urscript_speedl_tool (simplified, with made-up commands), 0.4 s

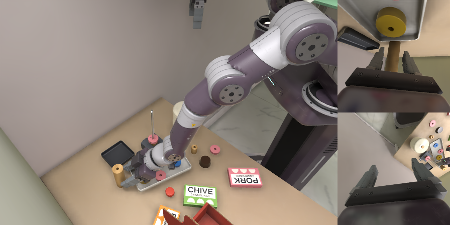R 100 377 841, 0 100 0, 7 0 -100, 94. L -134 734 406, -71 71 -2, 3 -1 -100, 51. Base. Camera 783, 1 72 70, 100 -1 0

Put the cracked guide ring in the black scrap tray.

right: speedl(in_tool([0.000, 0.000, 0.000, 0.00, 0.00, 0.00]), a=5)
right: rq_move(0)
left: speedl(in_tool([0.054, -0.080, -0.141, 0.11, 0.00, 0.12]), a=5)
left: rq_move(102)
set_base([0.000, 0.000, 0.000])
